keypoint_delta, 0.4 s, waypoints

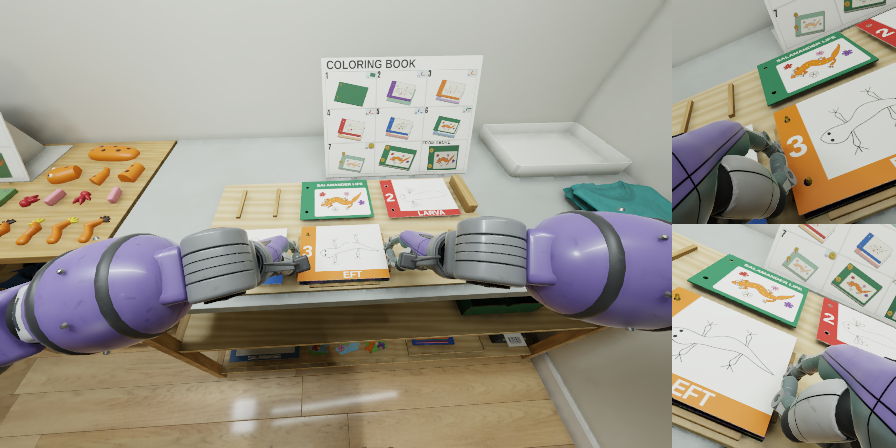R 120 425 235, -20 97 -11, 2 12 99, 0, tips 33 78 95, 29 109 121, 5 40 64, -10 38 59. L -86 427 226, 21 97 -8, 15 -12 -98, 0, tips 33 -78 95, 28 -110 122, 5 -40 64, -10 -38 59. Base. Head -3 49. Camera 458, 0 76 65, 100 0 0

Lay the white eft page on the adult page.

R508499501498500499498500499t500500500i504500500m500500500r500500500 L493499499500499499500499499t500500500i505501499m500500500r500500500 B500500500 E500500
